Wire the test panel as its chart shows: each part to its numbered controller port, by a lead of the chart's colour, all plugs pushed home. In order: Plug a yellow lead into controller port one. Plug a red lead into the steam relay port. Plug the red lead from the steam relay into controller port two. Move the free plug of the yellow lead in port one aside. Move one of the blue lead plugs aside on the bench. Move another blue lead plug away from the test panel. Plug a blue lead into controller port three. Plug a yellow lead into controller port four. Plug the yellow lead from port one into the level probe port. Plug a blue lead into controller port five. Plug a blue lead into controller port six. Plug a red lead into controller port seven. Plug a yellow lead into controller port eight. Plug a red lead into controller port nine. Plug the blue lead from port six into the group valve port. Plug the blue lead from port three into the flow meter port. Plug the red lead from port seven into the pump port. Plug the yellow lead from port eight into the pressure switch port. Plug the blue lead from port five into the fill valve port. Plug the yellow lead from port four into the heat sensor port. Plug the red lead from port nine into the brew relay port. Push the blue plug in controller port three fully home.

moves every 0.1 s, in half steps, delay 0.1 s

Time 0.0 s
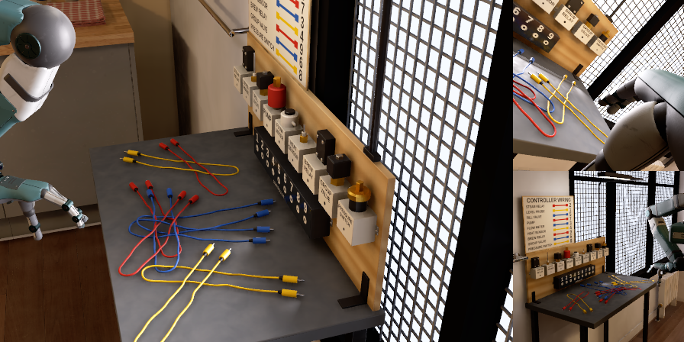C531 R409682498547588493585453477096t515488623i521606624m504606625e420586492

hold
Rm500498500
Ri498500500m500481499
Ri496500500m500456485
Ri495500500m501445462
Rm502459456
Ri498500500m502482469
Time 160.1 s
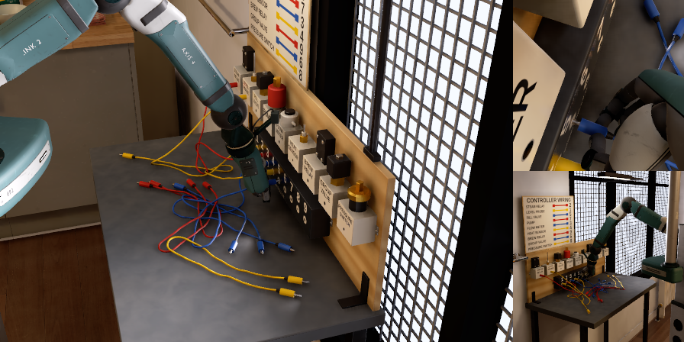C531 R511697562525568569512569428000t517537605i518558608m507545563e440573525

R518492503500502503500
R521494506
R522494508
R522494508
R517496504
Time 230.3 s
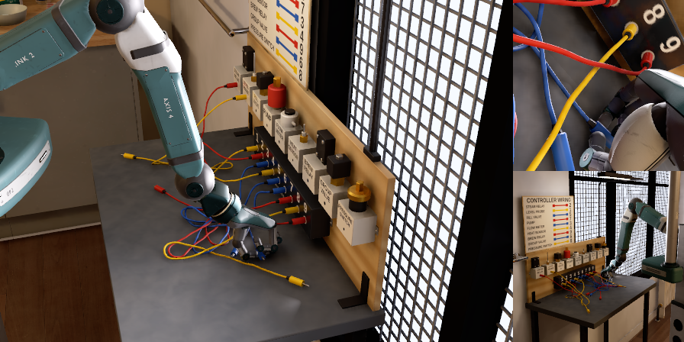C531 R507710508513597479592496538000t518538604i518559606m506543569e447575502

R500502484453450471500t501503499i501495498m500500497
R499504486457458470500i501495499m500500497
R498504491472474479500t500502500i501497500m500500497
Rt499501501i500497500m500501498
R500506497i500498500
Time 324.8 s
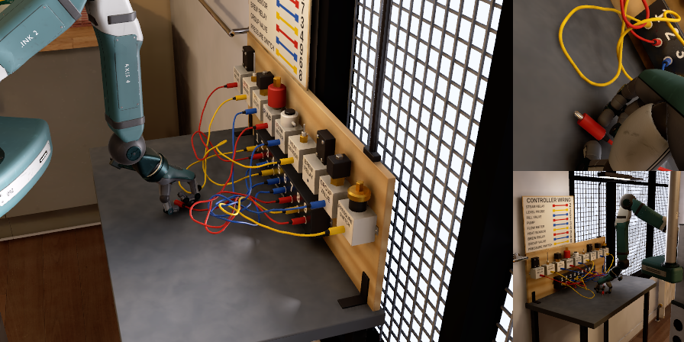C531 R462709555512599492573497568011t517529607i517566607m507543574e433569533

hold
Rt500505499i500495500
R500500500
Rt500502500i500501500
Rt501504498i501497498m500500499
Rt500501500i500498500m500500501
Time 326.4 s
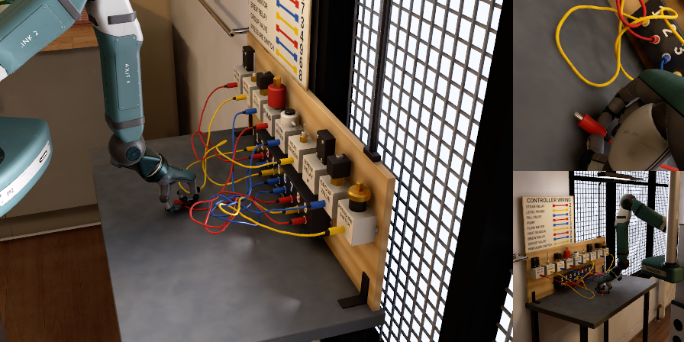C531 R462709555508600496578496563001t518535605i518559607m507544568e433570533

R493504501550570523500i500499500m500501499
R493504501554566518500m500500501
R493504501556560511500t500500499i500499500m500500503
R494506502556554506500i500500499m500500503
R496506501558548501500t500499500m500500503
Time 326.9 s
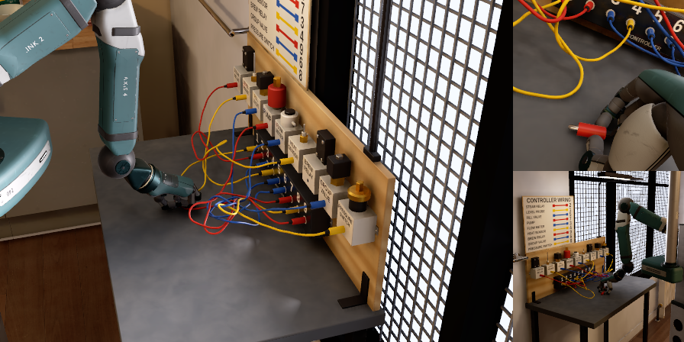C531 R460710557500592539600496509002t517535606i518560608m507544568e436574534

R497506500546534499500t500500501i500499500m500500503
R499504498524516498500
Rt500501501i500497500
Rm500500499
Ri500498499
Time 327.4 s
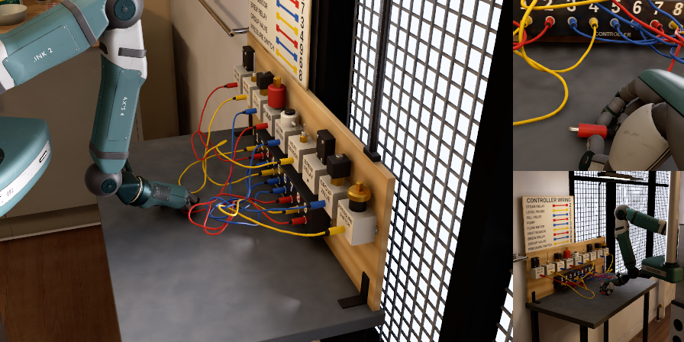C531 R460709558510579561599497488002t517535605i518561608m507544571e441584536

Rt501505499i501494497
R500502500t501511495i502488493m500500499
Rt503517490i504483489m500500497
Rt502518489i504483489
Rm500500497
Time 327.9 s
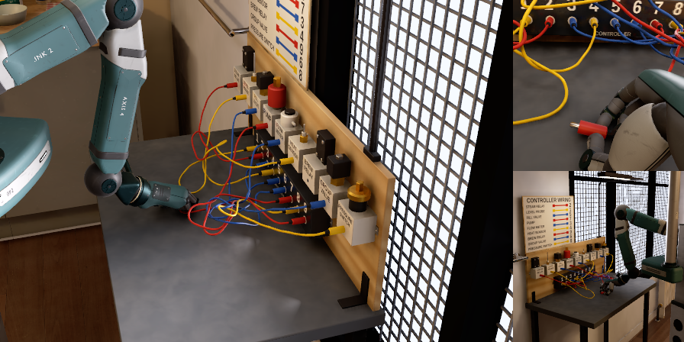C531 R460709558510579561599497488000t518536605i519558606m507544568e441584536

Rt502517490i503484491m500500497
Rm500500497
Rt502517490m500501498
R500498500
R500494500
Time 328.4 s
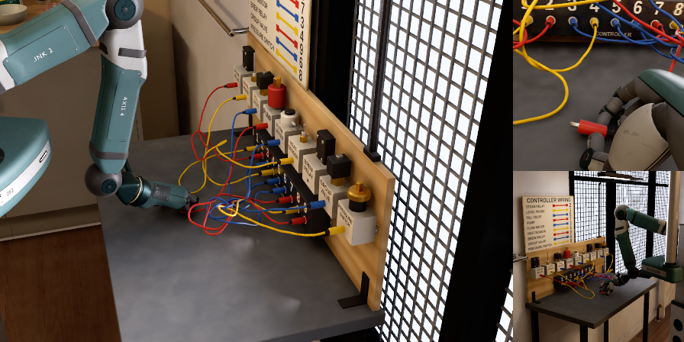C531 R460709558510579560599497488000t518537605i519558607m507544564e441584536

R499488498m500501499
R497480500
R494474499
R491470502
R491476502500498500500
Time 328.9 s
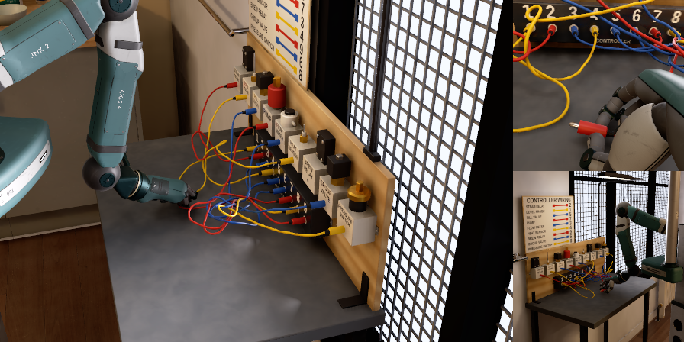C531 R459705558510579561599497488000t518537605i519558607m507545563e439580535

hold
hold
hold
hold
hold
hold
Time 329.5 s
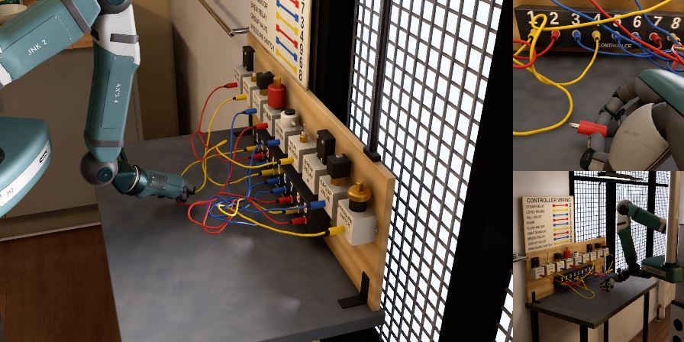C531 R458703558509579561599497489000t518537605i519558607m507545563e438577535

hold
R507478496504506507500
R514456491504514515500
R520434486506520523500
R526422484506524529500
R532414479505528532500
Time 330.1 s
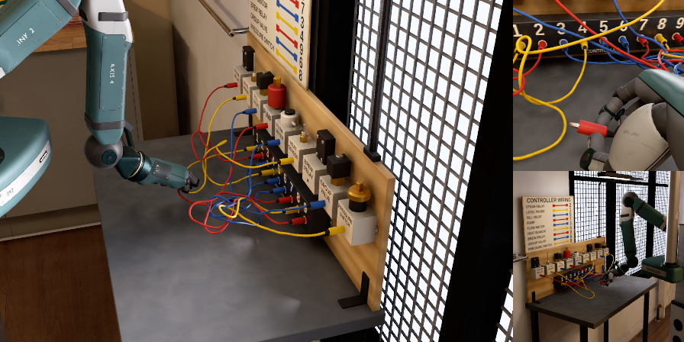C531 R461693557506578563597509479000t518537605i519558607m507545563e432566530

R536416471505532532500
R541422461506534529500
R546430452504536527500
R551442440505538525500
R555450432505540522500
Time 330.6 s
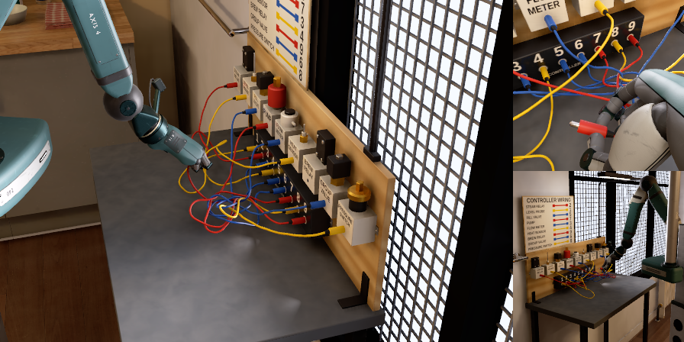C531 R471673549505576565582534453000t518537605i519558607m507545563e414545514

R556456426504540520500
R559458423504538520500
R564466424504538520500
R568476426505538519500
R577492429504536517500
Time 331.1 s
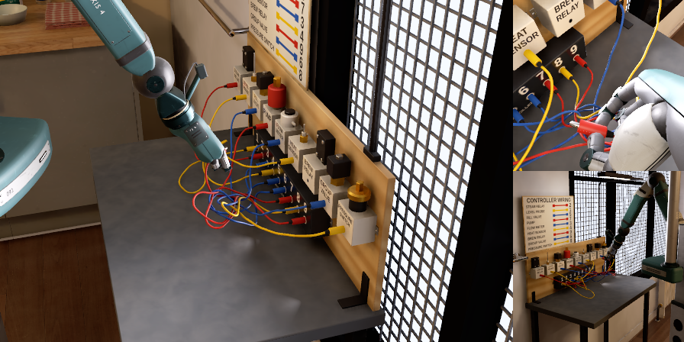C531 R486663531514575565554549431000t518537605i519558607m507545563e408540504

R585506436503532516500
R591520444504528515500
R591532454503524513500
R587536467503518510500
R580534481502514506500
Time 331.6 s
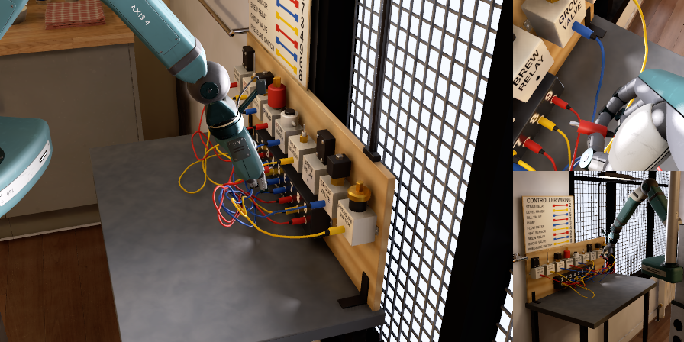C531 R508667519520575563527557423000t518537605i519558607m507545563e422548501

R565524494
R545516502
R524508504
hold
hold
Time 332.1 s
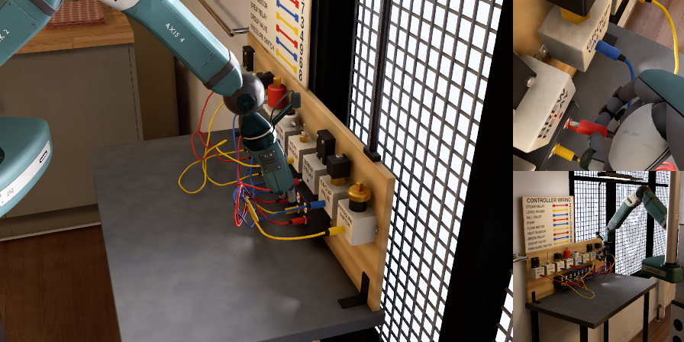C531 R521672518521575563523558422000t518537605i519558607m507545563e434557501

hold
hold
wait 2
R501498502502510509500
R501498502506520516500
R501498504505522519500
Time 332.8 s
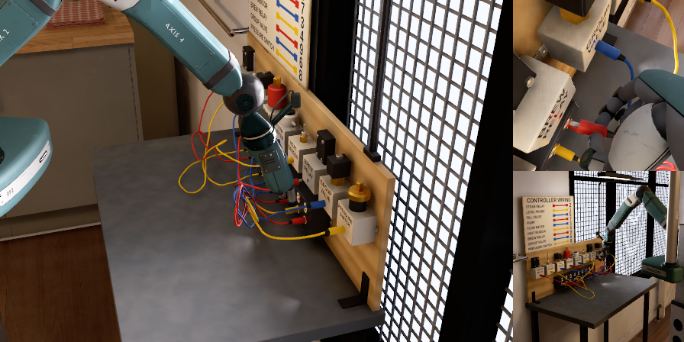C531 R520671518522575562520559422000t518537605i519558607m507545563e434558501

R501498504503518516500
R501498502500512510500
R500500500
hold
R500500500500498500500
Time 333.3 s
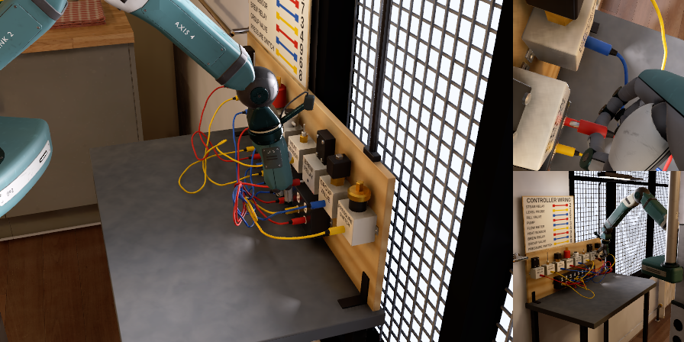C531 R521671519522576561502562422000t518537605i519558607m507545563e436559502

R500500500
R500500500500500500500
hold
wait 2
R503500500
R506502501500500497500
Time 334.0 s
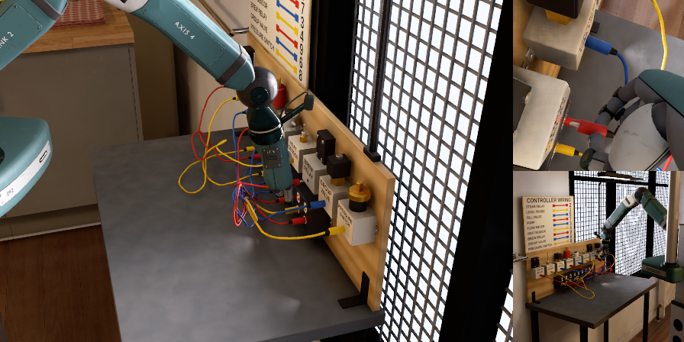C531 R521671519521576561502562422000t518537605i519558607m507545563e436559502

R508502504
R510500502
R510498502
R510498502
R508500504
